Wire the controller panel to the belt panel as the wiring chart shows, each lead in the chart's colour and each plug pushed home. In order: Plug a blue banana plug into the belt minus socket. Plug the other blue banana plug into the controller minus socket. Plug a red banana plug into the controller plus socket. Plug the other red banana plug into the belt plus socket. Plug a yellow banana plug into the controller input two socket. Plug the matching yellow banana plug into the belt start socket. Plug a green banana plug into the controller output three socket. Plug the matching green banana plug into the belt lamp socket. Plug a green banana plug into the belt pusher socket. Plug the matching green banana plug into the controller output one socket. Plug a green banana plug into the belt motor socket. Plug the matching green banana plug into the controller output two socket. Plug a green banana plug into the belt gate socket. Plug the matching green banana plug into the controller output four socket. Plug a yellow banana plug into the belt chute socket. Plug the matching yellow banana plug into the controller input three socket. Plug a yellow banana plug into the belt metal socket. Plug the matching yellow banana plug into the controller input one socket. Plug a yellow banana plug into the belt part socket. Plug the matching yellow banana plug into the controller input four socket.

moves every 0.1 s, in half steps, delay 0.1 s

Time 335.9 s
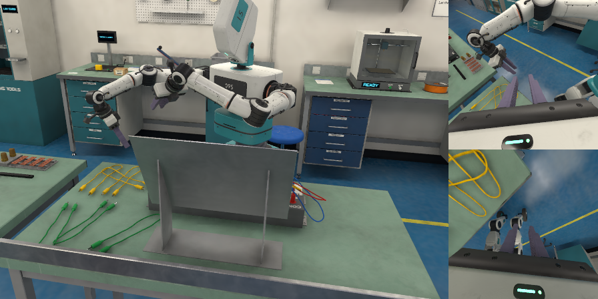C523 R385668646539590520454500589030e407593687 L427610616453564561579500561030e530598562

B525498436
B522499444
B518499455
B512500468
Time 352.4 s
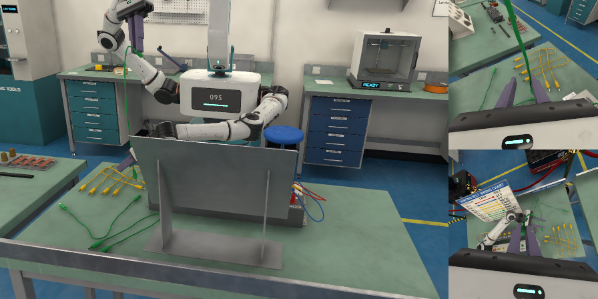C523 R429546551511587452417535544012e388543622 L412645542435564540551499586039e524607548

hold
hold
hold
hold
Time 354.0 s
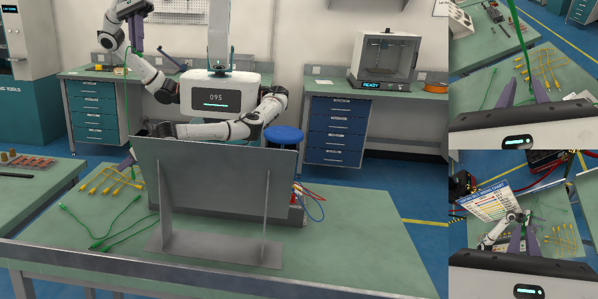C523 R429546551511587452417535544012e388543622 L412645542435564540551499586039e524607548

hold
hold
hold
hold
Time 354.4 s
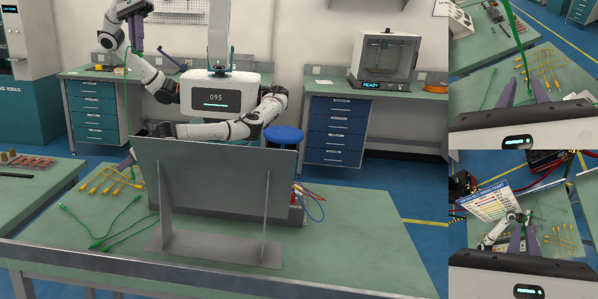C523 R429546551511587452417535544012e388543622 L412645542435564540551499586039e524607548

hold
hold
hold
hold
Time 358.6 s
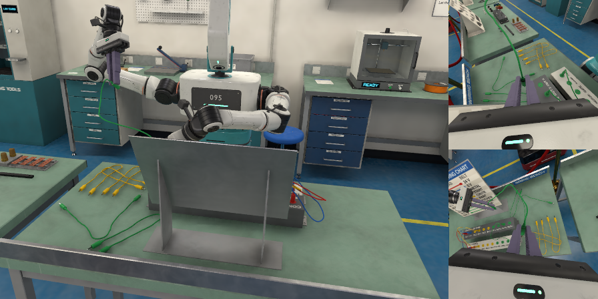C523 R400582574511587451417535544012e363579642 L448623516434565538550500586012e544597541

R508582486493492504500 L540488478501470482500e557470498
R532562453488486507500 L545502482499456475500
R553544426481482509500 L550512486498446472500
R563536412476480512500 L554516487497440474500
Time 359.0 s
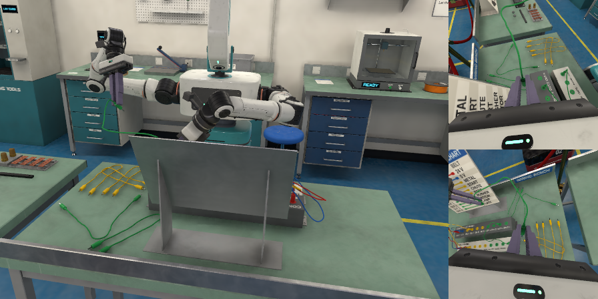C523 R404598569511583446413535535012e360593648 L457621512437575521525494597012e556590541

R569532408474480511500 L554516487499438477500
R569530406474480511500 L554514487498438479500
R567530405473480513500 L554512487497436482500
R567530407473480513500 L555510485493434488500
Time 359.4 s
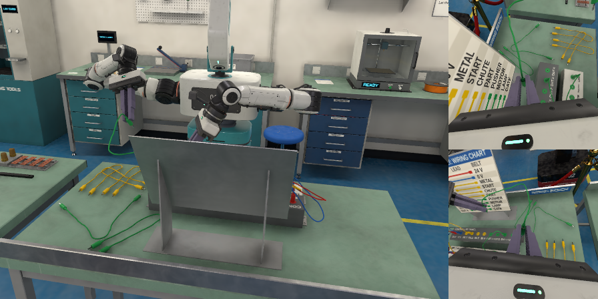C523 R419606549513574434406531516012e360588642 L468625509447585491477497597012e571581544

R569530408473482513500 L555510485492434491500
R569530406473482515500 L556510487491436495500
R569530406473484515500e523464415 L556510487488436499500
R567530405474484517500 L558508488485434502500
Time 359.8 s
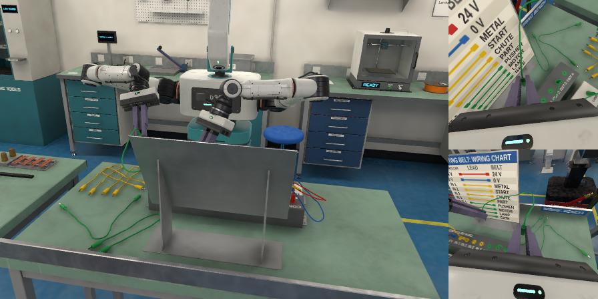C523 R436614526515560422402520496012e364579623 L482627506465584459430506571012e579569551

R567528407474486517500 L558506488482434505500
R566528411474486517500 L558506488479436508500
R560526416475488515500 L557506490478438510500e483476508
R548520437480492511500 L555504491475442514500
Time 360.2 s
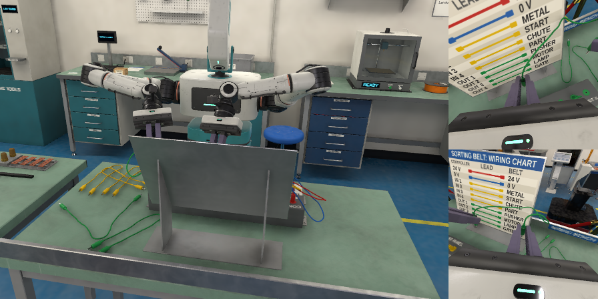C523 R448620509517549414401507485012e370578606 L493628504484576437407509535012e578565553

R531512459488494507500e525506457 L551502490475446514500
R515502477493496504500 L540502493480458511500
L526500497487472509500
L513502500
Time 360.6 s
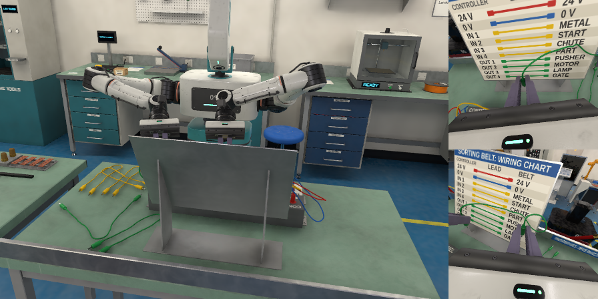C523 R454623502518543411402501480012e376579596 L503629502502564423400502500012e574563552

L504502499498496499500
R500500500
hold
B499500499
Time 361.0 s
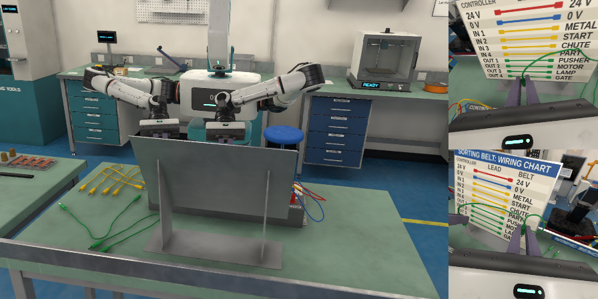C523 R454622502518542411402501480012e376579595 L504629502504562422400502496012e572563552

B492500495
B479500487
L501496504 B465501478
L500494506 B453501471
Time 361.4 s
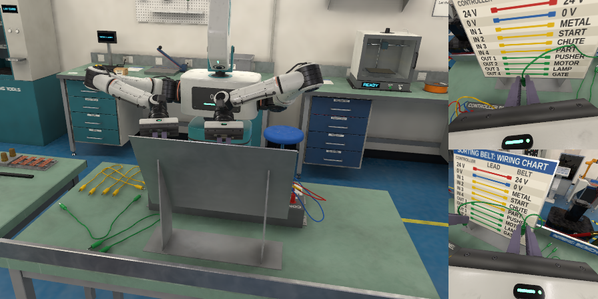C523 R451623508516543411401501483012e376579602 L501629507502563422400502499012e571563555

R499496504 L499496504 B445501467
B441502464
R499500502 B442502464
B446502466
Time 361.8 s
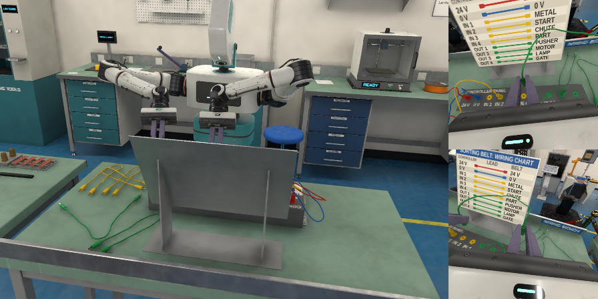C523 R443622538506542410400501493012e378579636 L493629532494562422400502509012e567563570

B454502471
B466501478
B480500487
R500502494 L501504496
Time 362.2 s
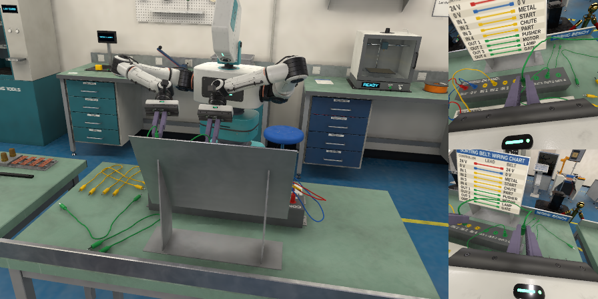C523 R439622562499542409400501502012e383580670 L488628552487562423401501517012e565563586

hold
hold
hold
L499498502
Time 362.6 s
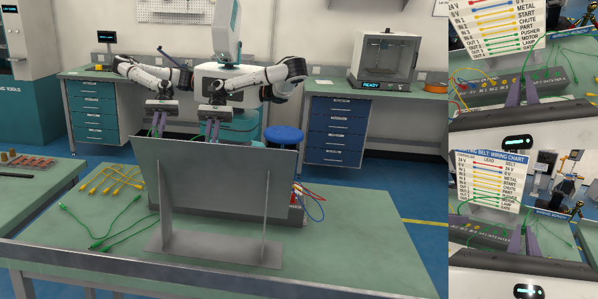C523 R439623561499543410400501502012e383579669 L488629551488562423401501517012e565563585

hold
R500502500
hold
hold
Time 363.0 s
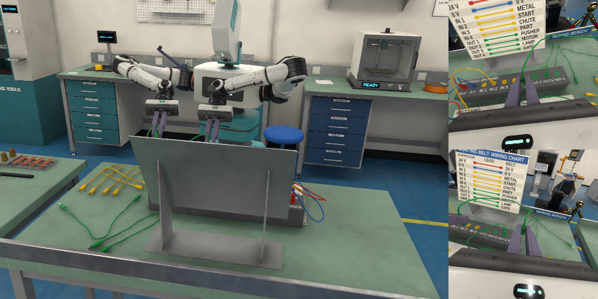C523 R439623561499542409400501502012e383579669 L488629551488562423401501517012e565563585

hold
hold
L497504482
L494512463
L491524439
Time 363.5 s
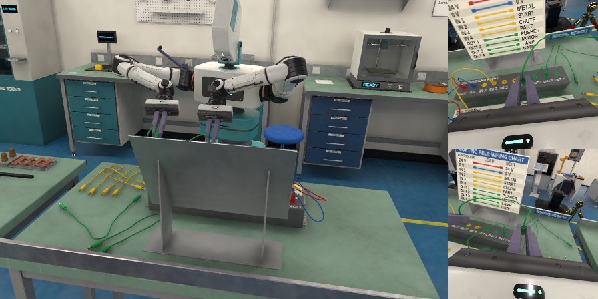C523 R439623562499542409400501502012e383579669 L488629550488562423401502517012e565563585

L488534421
L489550424e492534485
L492562441
L495564467
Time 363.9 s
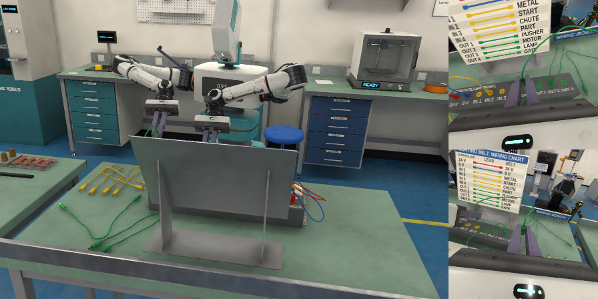C523 R439623561499543410400501502012e383580669 L486637535488563423401502517012e564570582

L496562484
L499548496
L500534500
L499520502
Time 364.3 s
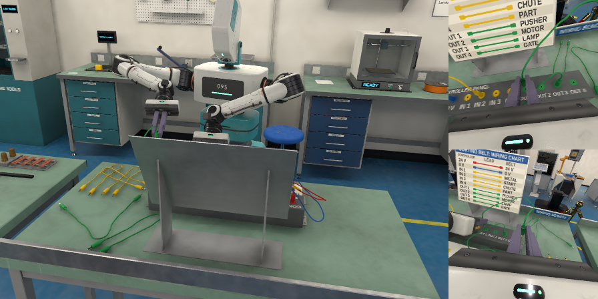C523 R439623561499543410400501502012e383580669 L485649530488562423401502517012e562578579

hold
L500502500
hold
hold
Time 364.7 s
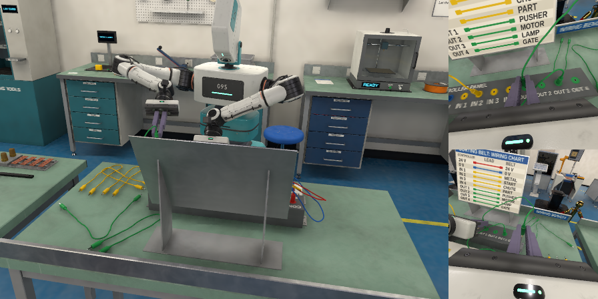C523 R439623561499542409400501502012e383580669 L485652530488562423401502517012e562579579

hold
L500502500
L499502498
L497504497
L498506499
L500508500e494498500
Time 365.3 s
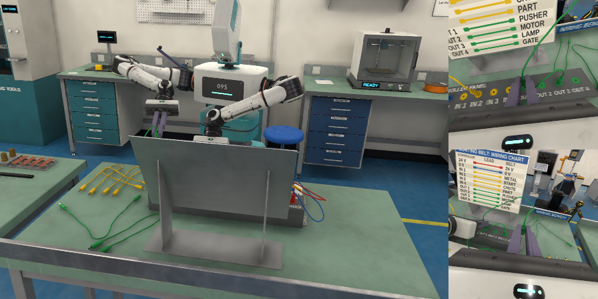C523 R439623561499543409400501502012e383580670 L485653529488562423401502517012e561580579

L500510500
L500510500
L500514500
L501518498
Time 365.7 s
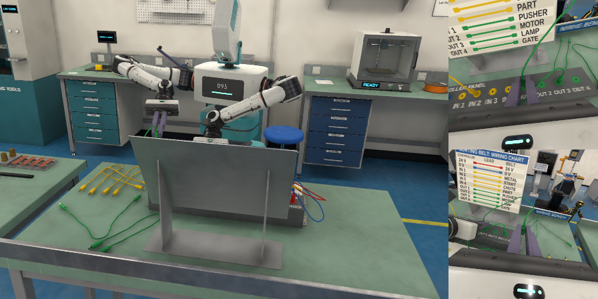C523 R439622562499542409400501502012e383579669 L485654530488562423401502517012e560580579

L501516498
L501514498
L499516498
L499520498
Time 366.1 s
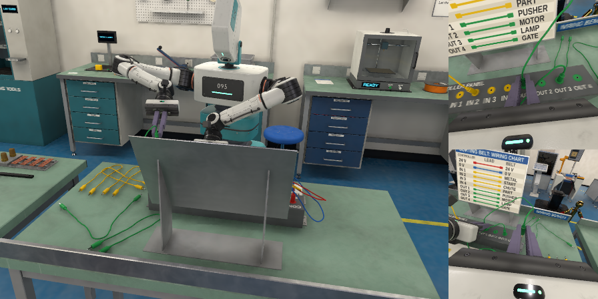C523 R439622562499542409400501502012e383579669 L485656530487562422401501517012e560581578

L499522496
L499524496502500501500
L501524498
L499528498
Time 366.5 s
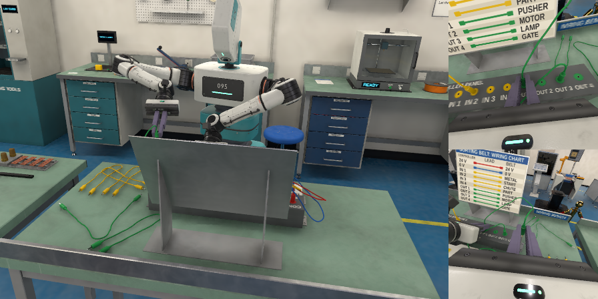C523 R439622562499542409400501502012e383579669 L485658530488562422401501517012e560582578

L499504498500500500500
L499504496504500499500
hold
L499504498
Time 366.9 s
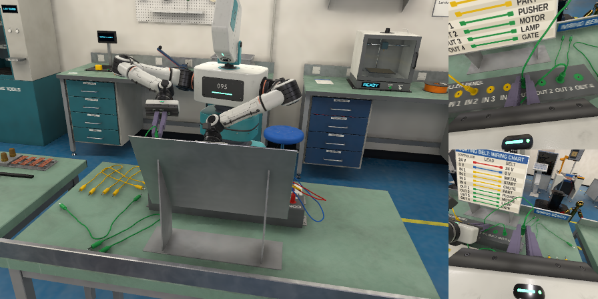C523 R439623561499543410400501502012e383580669 L485658530488562422401501516012e560582578

hold
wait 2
L499508498
L499512498
L499518498
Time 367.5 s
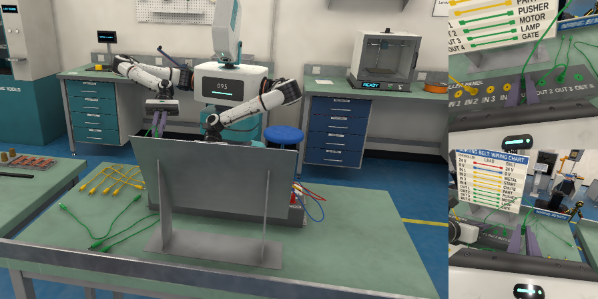C523 R439622562499542409400501502012e383579669 L485658530488562422401501516012e560583578

L499522498
L499528498
L499532498
L499538498
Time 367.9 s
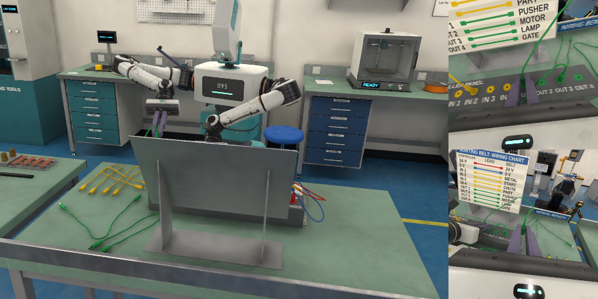C523 R439622562499542409400501502012e383579669 L485658530488561421401501516012e559583578

L499542498
L499546498
L499506496502500501500
hold
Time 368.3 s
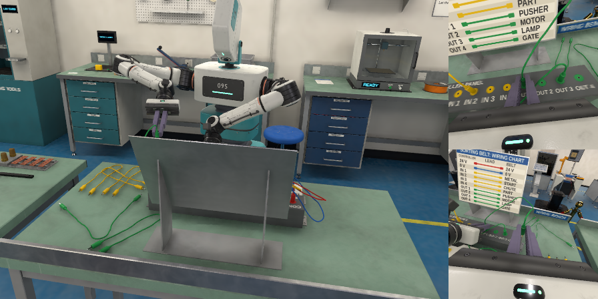C523 R439622562499542409400501502012e383579669 L485658529488559420401501516013e559584578

hold
hold
hold
hold
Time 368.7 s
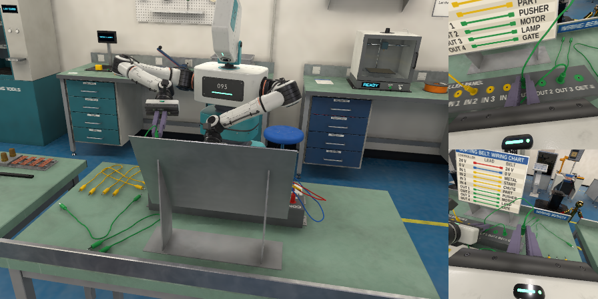C523 R439622562499542409400501502012e383579669 L485658529488560421401501516012e560584578

hold
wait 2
L500502500
hold
hold
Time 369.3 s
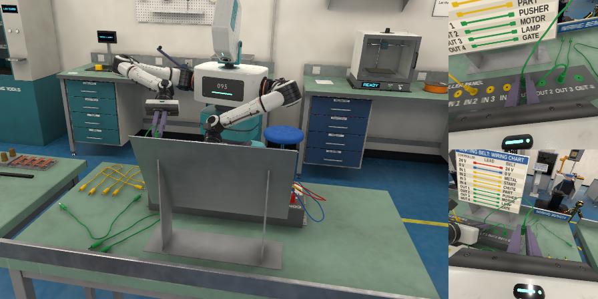C523 R439622562499542409400501502012e383579669 L485658529488560421401501516012e560584578

hold
L501502498500500500515
hold
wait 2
L498500499
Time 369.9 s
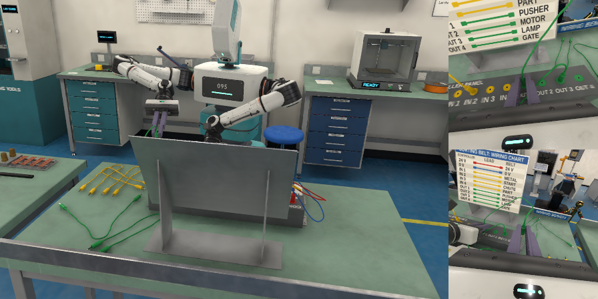C523 R439622562499542409400501502012e383579669 L485658529488560421401501516025e560584578

hold
L499498502
L502496507507500498500
R502502501 L502490515513500498500
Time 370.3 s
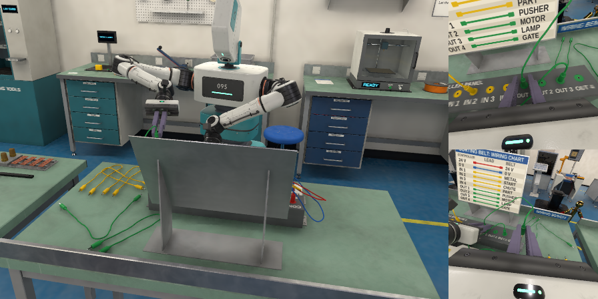C523 R439623561499543409400501502012e383579669 L485658529488560421401501516027e560584578

R515508505500506500500 L503480532522500496500
R535518510500514500500 L507470548533500495500
R560532516502526501500 L512466560542500493500
R579544521502534501500e590498370 L511462568548500493500
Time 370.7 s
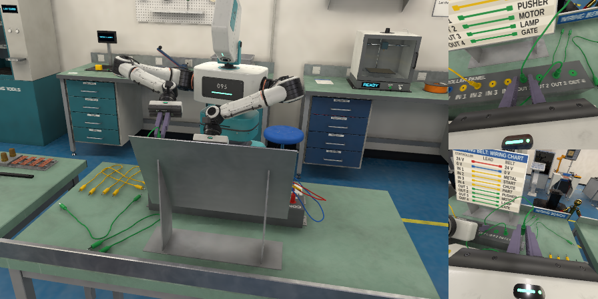C523 R442625563495543410400501506012e385580664 L485654536490572432401501516027e563579579

R579558521500536500500e615512365 L511454568548500491500
R569568520500536500500e623532380 L511444564546500493500
R553582520500536500500e627530402 L505424547533500495500
R539590516500532500500e628516427 L507408527518500497506
